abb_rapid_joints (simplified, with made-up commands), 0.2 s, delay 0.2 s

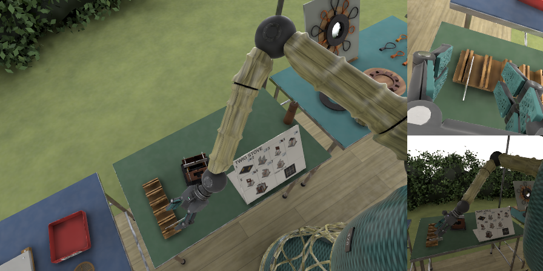R joints 104 22 44 115 8 25 100, 688 98 104, 42 60 -68, 82 -57 0, 70. Torso joints 632. Base. Camera 438 225 1042, 29 -44 -85, -89 -44 -7
MoveAbsJ [104.0,22.2,44.0,115.3,8.0,25.4,100.3], v10, fine, tool0;
g_MoveTo 70.3;
Set_torso [632.4];
Set_base [0.0,0.0,0.0];

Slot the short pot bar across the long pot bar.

MoveAbsJ [99.9,22.0,44.7,113.0,5.8,25.6,99.5], v150, fine, tool0;
g_MoveTo 32.5;
